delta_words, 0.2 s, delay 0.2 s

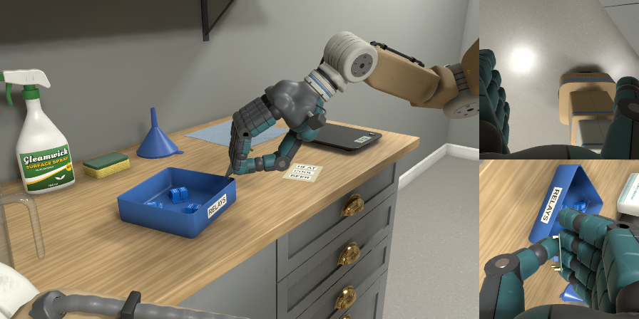R 1 277 726, -73 68 -7, -68 -73 -10, 0, tips 0 -14 178, 43 9 183, 14 9 183, -14 9 183, -43 9 183. L -123 394 112, 0 100 0, -3 0 100, 156, tips 0 97 180, 43 -93 183, 14 -93 183, -14 -93 183, -43 -93 183. Camera 382, -1 36 93, 100 3 0

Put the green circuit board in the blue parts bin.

R left 92 up 13 near 7 tipaway 2 ccw 6 tipright 13 open 1t500504499i500499500m500498499r500498499l500498499 L right 0 tipaway 0
